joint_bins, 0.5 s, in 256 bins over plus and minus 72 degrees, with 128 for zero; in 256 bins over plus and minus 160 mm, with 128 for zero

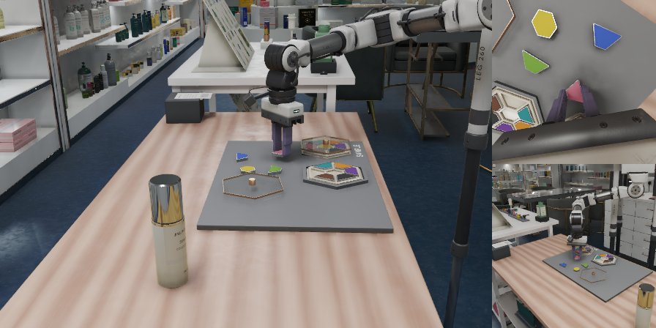R joints 86 78 -97 103 -103 86 10, 648 -268 41, 0 0 -100, 15 -99 0, 27. Torso joints 631. Base. Camera 1259 870 479, -39 -86 -35, -91 42 -2

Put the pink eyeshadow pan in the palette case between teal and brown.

124 133 128 148 131 130 98 57 128 128 128 128
